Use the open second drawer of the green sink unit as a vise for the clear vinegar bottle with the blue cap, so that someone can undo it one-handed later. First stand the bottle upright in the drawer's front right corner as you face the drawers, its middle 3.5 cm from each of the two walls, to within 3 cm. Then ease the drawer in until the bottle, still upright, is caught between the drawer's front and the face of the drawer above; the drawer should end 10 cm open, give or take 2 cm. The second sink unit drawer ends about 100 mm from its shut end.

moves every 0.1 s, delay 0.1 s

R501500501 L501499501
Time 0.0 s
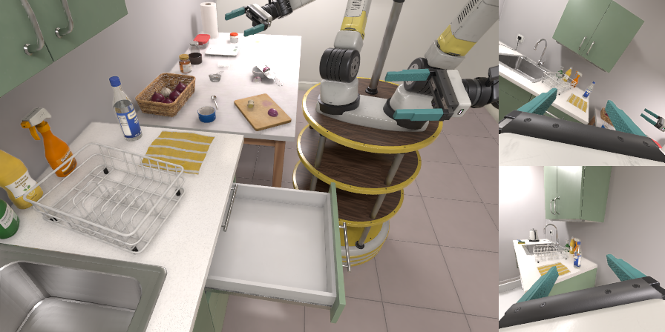C542 R483594565425507435436470571110e614556595 L581587410401507509507470595110e667526468

R498501498
R493502493500501499500
R486504485500502497500 L500500501
R479507476501503495500
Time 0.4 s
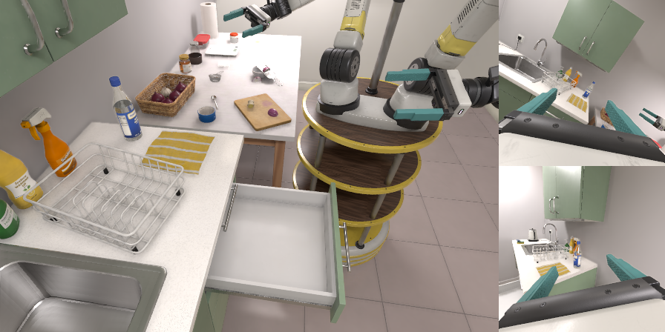C542 R481595563424508435436470571110e613556596 L581586410401507509507470595110e667526469

R472510470502505492500
R468512465501507491500
R466512463501508490500
R466512463502508489500
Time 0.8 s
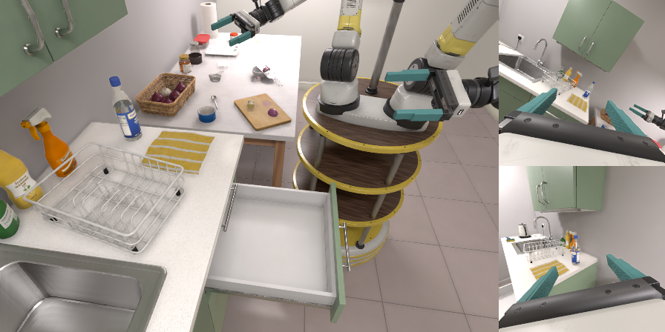C542 R469599550421517441438476575110e603552595 L581587410401507509507470595110e667526468

R471511468502507489500
R478509476502506491500
R482506481502505493500e474532529
R484506482501504494500e469552542
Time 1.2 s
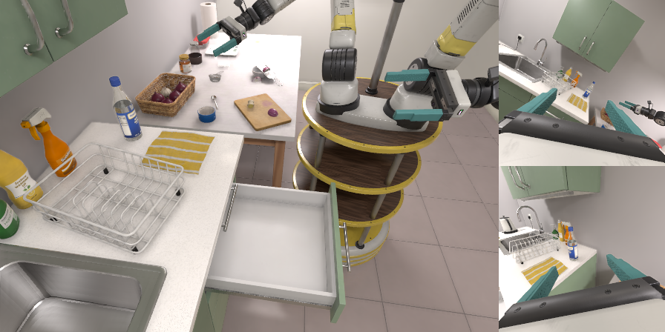C542 R454605535419532450444483581110e588551596 L581587410401507509507470595110e667526468

R479509477501505491500
R471512469502508488500
R467512463503509487500e437489478
R467512463503510487500
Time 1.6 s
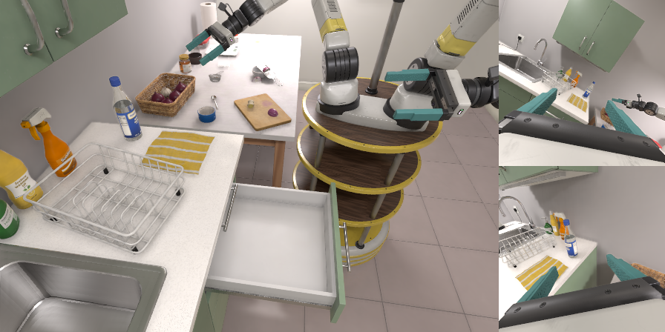C542 R443610522421545458449490585110e568564606 L581587410401507509507470595110e667526468

R468512464502510487500
R468511464502509488500
R468511464503509488500e447489452
R468511464503508488500
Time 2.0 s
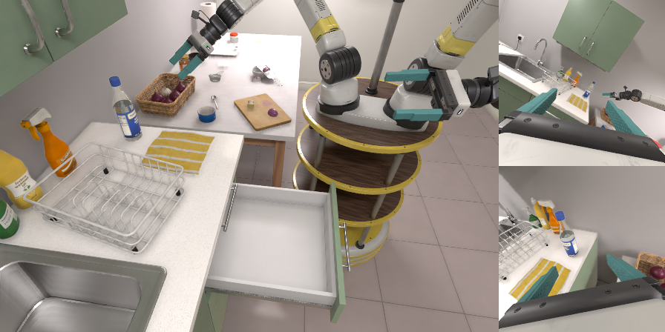C542 R428615505427562471460496592110e542555588 L581587410401507509507470595110e667526469

R468511463502508489500
R468510463502508490500
R470509466502506492500
R473508470501505493500
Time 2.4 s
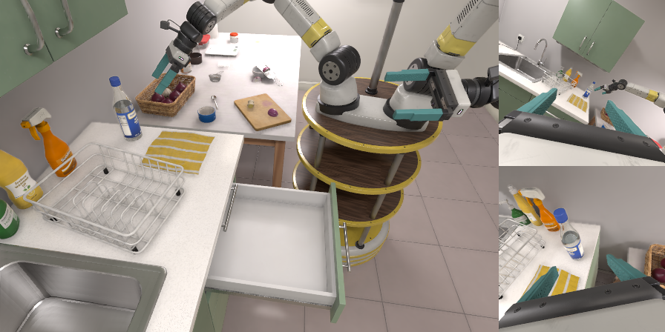C542 R413621488436574480470499595110e519558568 L581587410401507509506470595110e668526469

R480506478501504495500
R487503485501502498500
R494501493500501500500 L502499501
hold
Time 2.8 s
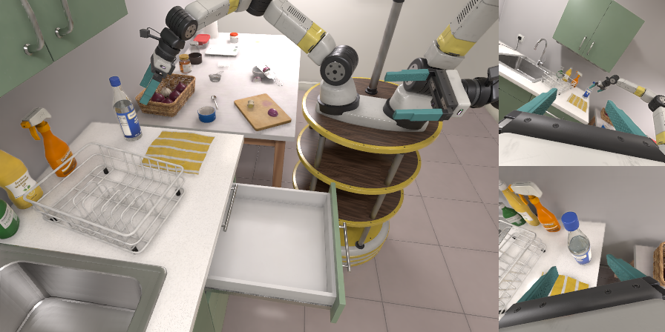C542 R405624479441579484474500597110e507565554 L581587410401507509507470595110e668526469

hold
R501498502500500500500
hold
R499500500
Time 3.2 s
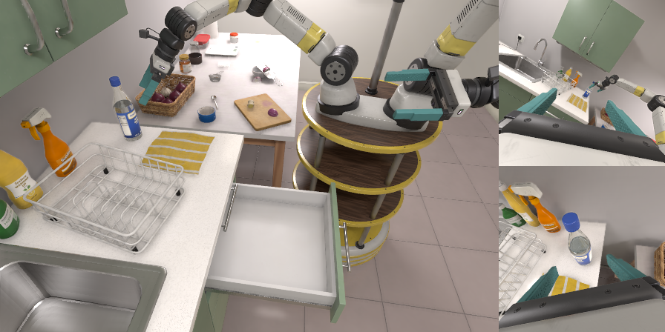C542 R405624479441579484475500597110e506566554 L581587410401507509507470595110e668526469

R496502499
R490505498
R483508496
R477511494
